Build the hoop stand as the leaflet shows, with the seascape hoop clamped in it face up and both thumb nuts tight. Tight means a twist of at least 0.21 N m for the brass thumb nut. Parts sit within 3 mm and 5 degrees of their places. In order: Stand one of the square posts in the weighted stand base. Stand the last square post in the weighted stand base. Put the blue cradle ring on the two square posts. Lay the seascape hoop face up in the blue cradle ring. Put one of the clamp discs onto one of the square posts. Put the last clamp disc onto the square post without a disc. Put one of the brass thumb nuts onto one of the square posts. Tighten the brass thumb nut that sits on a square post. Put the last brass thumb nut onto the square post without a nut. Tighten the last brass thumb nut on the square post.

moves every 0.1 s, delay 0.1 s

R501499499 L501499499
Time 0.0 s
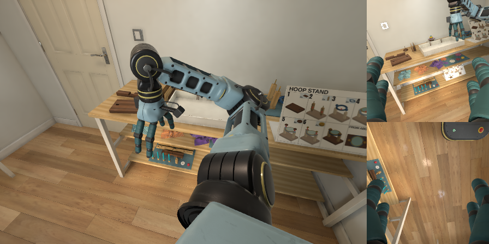C538 R478582337500600499457500410112t519434631i519566631m481566631r481434631e546561346 L378559253551507586584519449112t519566631i519434631m481434631r481566631e408592172 E435538

R501497499 L501497499
R501491499e499490500 L501491499e500491501
R501482499e499481500 L501482499e500482501
R501473499e499473500 L501473498e499474501
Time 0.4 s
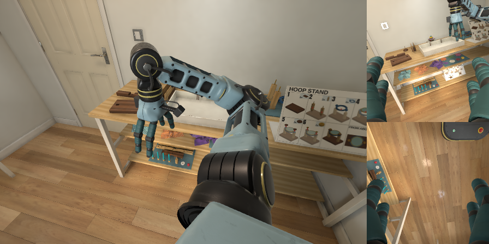C538 R478581337500600499457500410112t519434631i519566631m481566631r481434631e546561346 L378559253551507586584519449112t519566631i519434631m481434631r481566631e408592172 E435538

R501468499e498469501 L501468498e498470501
R501467499e498469501 L501467498e498470501
R500470499e498471501 L501470499e499471501
R500471499e499471501 L501472499e500472501
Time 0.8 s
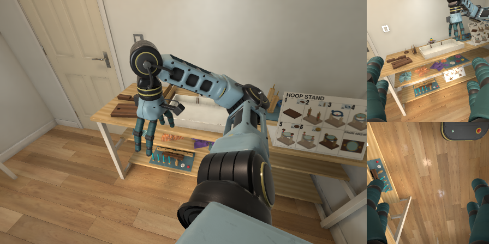C538 R478580337500600499457500410112t519434631i519566631m481566631r481434631e546561346 L378558253551507586584519449112t519566631i519434631m481434631r481566631e408592172 E435538

R501472499e499471500 L501472499e500472501
R501473498e500472500 L501473499e500472501
R501478498e501474499 L501477499e501474500
R501486498 Le501482500
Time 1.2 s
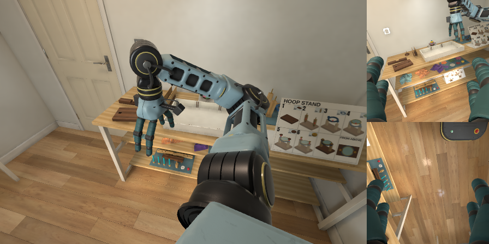C538 R478580337500600499457500410112t519434631i519566631m481566631r481434631e545561346 L378558253551507586584519449112t519566631i519434631m481434631r481566631e408592172 E435538

hold
hold
hold
hold
hold
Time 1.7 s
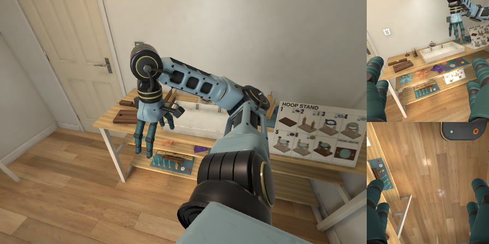C538 R478582336500600499457500410112t519434631i519566631m481566631r481434631e546561346 L378560253551507586584519449112t519566631i519434631m481434631r481566631e408592171 E435538

R501499499
Lt500504498i500496498m500496498r500504498
Lt500513493i500487493m500487493r500513493
Lt500522487i500478487m500478487r500522487
Lt500523484i500476484m500476484r500524484
hold
